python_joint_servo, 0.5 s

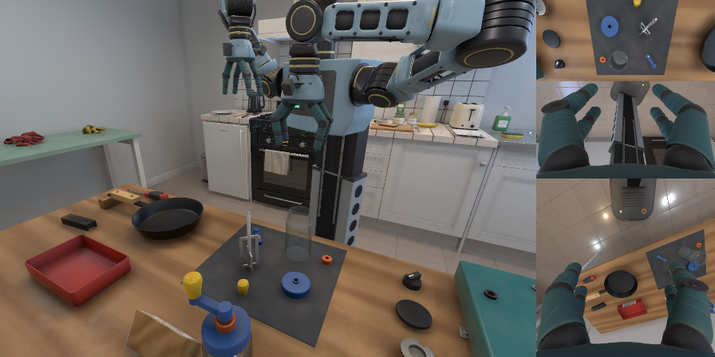R joints 157 26 -121 111 -34 80 153, 342 -71 377, 0 0 -100, 0 100 0, 112, tips 19 -66 131, 19 66 131, -19 66 131, -19 -66 131. L joints 127 60 -110 121 -67 92 -9, 384 213 286, -1 0 -100, 37 -93 0, 71, tips 19 43 131, 19 -44 131, -19 -44 131, -19 44 131. Torso joints 769. Base. Camera 787 578 410, -60 -71 -37, -76 64 1
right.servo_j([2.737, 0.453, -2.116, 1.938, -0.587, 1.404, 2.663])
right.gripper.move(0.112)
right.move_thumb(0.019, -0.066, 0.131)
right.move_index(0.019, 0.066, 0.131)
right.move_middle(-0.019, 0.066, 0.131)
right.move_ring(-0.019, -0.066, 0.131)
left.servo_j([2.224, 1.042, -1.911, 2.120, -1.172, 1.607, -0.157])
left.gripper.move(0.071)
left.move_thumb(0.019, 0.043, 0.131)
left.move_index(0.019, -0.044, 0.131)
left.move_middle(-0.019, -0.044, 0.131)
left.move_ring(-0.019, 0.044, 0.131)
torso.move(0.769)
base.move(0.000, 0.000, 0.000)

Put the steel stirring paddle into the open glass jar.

right.servo_j([2.737, 0.453, -2.116, 1.940, -0.587, 1.403, 2.663])
left.servo_j([2.175, 0.922, -2.007, 1.993, -1.226, 1.484, 0.218])
left.gripper.move(0.030)
left.move_thumb(0.019, 0.020, 0.131)
left.move_index(0.019, -0.023, 0.132)
left.move_middle(-0.019, -0.023, 0.132)
left.move_ring(-0.019, 0.023, 0.131)
